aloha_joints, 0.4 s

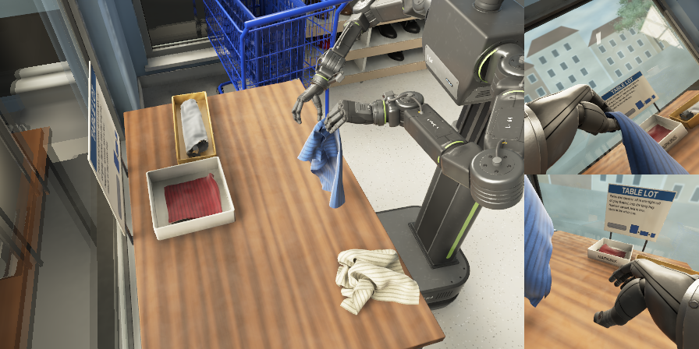R joints 22 60 -52 120 31 -32 70, 456 -146 961, 5 55 -83, 99 6 10, 56, tips 13 5 104, 18 74 105, 3 73 105, -11 74 102, -23 73 92. L joints 82 58 -101 143 -8 -70 102, 478 100 1159, 62 -27 -74, -74 9 -66, 0, tips 12 -32 106, 14 -43 105, 3 -39 106, -11 -39 102, -24 -40 92. Torso joints 840. Base. Camera 793 921 1906, -11 -67 -74, -98 19 -3
[1.427, 1.011, -1.762, 2.502, -0.142, -1.222, 1.779, 0.00, 0.012, -0.032, 0.106, 0.014, -0.043, 0.105, 0.003, -0.039, 0.106, -0.011, -0.039, 0.102, -0.024, -0.040, 0.092, 0.381, 1.055, -0.910, 2.087, 0.542, -0.565, 1.225, 0.70, 0.013, 0.005, 0.104, 0.018, 0.074, 0.105, 0.003, 0.073, 0.105, -0.011, 0.074, 0.102, -0.023, 0.073, 0.092, 0.840, 0.000, 0.000, 0.000]

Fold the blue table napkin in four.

[1.382, 0.980, -1.799, 2.401, -0.244, -1.154, 1.845, 0.00, 0.015, -0.056, 0.096, 0.017, -0.030, 0.100, 0.004, -0.033, 0.103, -0.011, -0.039, 0.102, -0.023, -0.040, 0.092, 0.382, 1.015, -0.895, 2.130, 0.476, -0.729, 1.194, 0.69, 0.013, 0.005, 0.104, 0.017, 0.074, 0.106, 0.003, 0.074, 0.105, -0.011, 0.074, 0.102, -0.023, 0.075, 0.092, 0.841, 0.000, 0.000, 0.000]
